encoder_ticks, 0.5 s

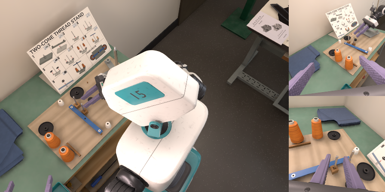R joints 28 38 -39 116 -127 56 -4, 505 -53 129, 48 63 -61, 79 -61 0, 36. L joints -14 52 57 119 -71 94 -33, 367 375 317, 56 -63 -54, -75 -67 1, 128. Torso joints 395. Base. Camera -78 318 1334, 25 -41 -88, -84 -54 1
2367,2484,1600,3367,598,2690,2004,36,1890,2635,2698,3400,1240,3121,1667,128,395,0,0,2048

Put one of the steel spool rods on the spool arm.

2362,2436,1565,3285,575,2641,1961,36,1890,2635,2698,3400,1240,3121,1667,128,395,0,0,2048
